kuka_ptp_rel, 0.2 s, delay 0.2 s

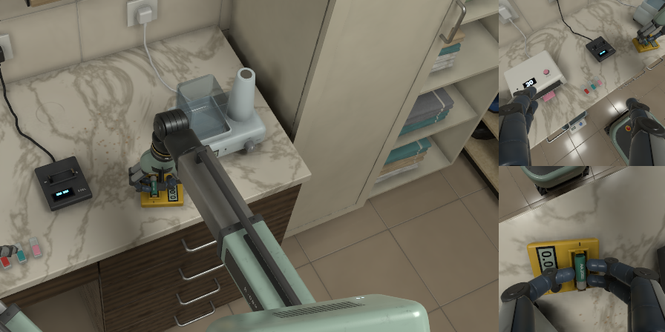R joints -1 86 172 8 -83 -69, 652 -123 829, 5 13 -99, 35 93 14, 15, tips 0 -18 130, 12 14 131, -12 14 131. L joints 26 106 22 29 -85 29, 557 285 1037, 51 -29 -81, -59 -81 -8, 126, tips 0 75 145, 12 -74 147, -12 -74 147. Torso joints 602. Camera -176 251 2306, 44 -34 -83, -45 -88 12

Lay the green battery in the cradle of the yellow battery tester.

R: PTP_REL {A1 0.94, A2 0.29, A3 -2.3, A4 0.04, A5 -0.41, A6 -0.90}
R: GRIP(36.4)
